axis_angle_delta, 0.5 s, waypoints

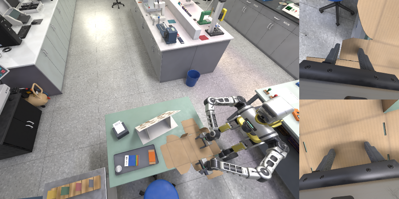R 524 -28 18, 39 -1 -92, -3 -100 0, 80. L 632 151 17, 26 -8 -96, -2 -100 8, 49. Base. Camera 1051 132 1241, -17 -53 -83, -95 32 -1

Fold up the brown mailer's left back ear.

right position: -0.2 0.0 -1.3; rotation: 0.05 0.96 0.26 1.1; gripper: 8.0
left position: 0.0 -1.0 1.3; rotation: -0.97 -0.17 0.16 1.3
base: 0.0 0.0 0.0
